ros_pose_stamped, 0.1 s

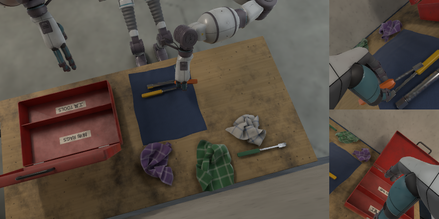R 524 -399 1171, 0 0 -100, 100 0 0, 119, tips 21 -14 152, 30 130 154, 6 130 155. L 674 31 882, 0 0 -100, -96 28 0, 18, tips 21 -38 153, 29 -76 155, 6 -76 154. Base. Camera 1134 -157 2020, -29 6 -96, 31 95 -4
right_pose: {position: {x: 0.5238, y: -0.3987, z: 1.1713}, orientation: {x: 0.707, y: 0.707, z: -0.001, w: 0.000}}
right_gripper: {position: 0.1190}
right_thumb: {thumb_x: 0.0213, thumb_y: -0.0136, thumb_z: 0.1519}
right_index: {index_x: 0.0300, index_y: 0.1296, index_z: 0.1536}
right_middle: {middle_x: 0.0057, middle_y: 0.1303, middle_z: 0.1545}
left_pose: {position: {x: 0.6745, y: 0.0306, z: 0.8815}, orientation: {x: 0.600, y: -0.800, z: 0.001, w: 0.000}}
left_gripper: {position: 0.0178}
left_thumb: {thumb_x: 0.0214, thumb_y: -0.0375, thumb_z: 0.1530}
left_index: {index_x: 0.0292, index_y: -0.0757, index_z: 0.1547}
left_middle: {middle_x: 0.0061, middle_y: -0.0757, middle_z: 0.1541}
base: {forward: 0.0000, left: 0.0000, turn_left: 0.000}

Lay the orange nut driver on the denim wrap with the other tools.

right_pose: {position: {x: 0.5237, y: -0.3988, z: 1.1711}, orientation: {x: 0.707, y: 0.707, z: 0.000, w: 0.000}}
right_thumb: {thumb_x: 0.0212, thumb_y: -0.0135, thumb_z: 0.1519}
left_pose: {position: {x: 0.6578, y: -0.0038, z: 0.8795}, orientation: {x: 0.645, y: -0.765, z: 0.001, w: 0.000}}
left_gripper: {position: 0.0033}
left_thumb: {thumb_x: 0.0229, thumb_y: -0.0578, thumb_z: 0.1466}
left_index: {index_x: 0.0289, index_y: -0.0623, index_z: 0.1504}
left_middle: {middle_x: 0.0065, middle_y: -0.0683, middle_z: 0.1512}
